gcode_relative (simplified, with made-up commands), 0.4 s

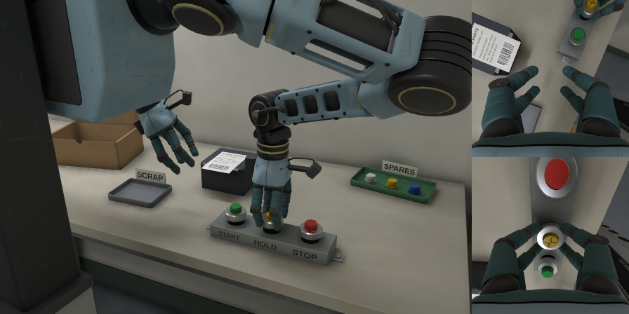R 304 -200 841, 1 0 -100, -98 -19 -1, 28, tips 19 -22 131, 19 22 132, -19 22 132, -19 -21 132. L 305 13 921, 22 -43 -88, -89 -46 0, 35, tips 19 26 131, 19 -26 131, -19 -26 131, -19 25 131. Base. Camera -346 -524 1277, 78 49 -39, 52 -85 -2

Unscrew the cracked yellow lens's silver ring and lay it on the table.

T1 G91 G1 X-0.2 Y1.0 Z0.2 A0.0 B0.2 C44.1 S10.7
T1 M100 (thumb) 0.1 7.8 -2.9
T1 M100 (index) 0.0 -11.3 -5.8
T1 M100 (middle) 0.0 -11.6 -5.5
T1 M100 (ring) 0.0 11.6 -5.5
T2 G91 G1 X0.0 Y0.0 Z0.0 A0.0 B0.0 C0.0 S35.3
